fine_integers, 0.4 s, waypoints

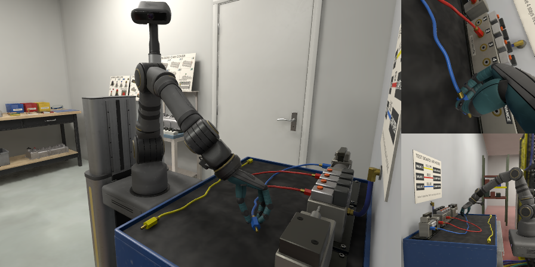R 516 -91 35, 22 -17 -96, 73 68 5, 10, tips 12 27 105, 18 49 106, 4 50 106. Base. Camera 697 -537 324, -58 79 -20, 80 60 0
51568,-9112,3524,11564,26187,-977,1045,1234,2660,10479,1810,4949,10562,391,4981,10562,0,0,0

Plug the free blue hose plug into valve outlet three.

52051,-3290,6485,5035,28089,-42,0,1336,4149,9984,1747,4063,10179,370,4475,10345,-1,1,0
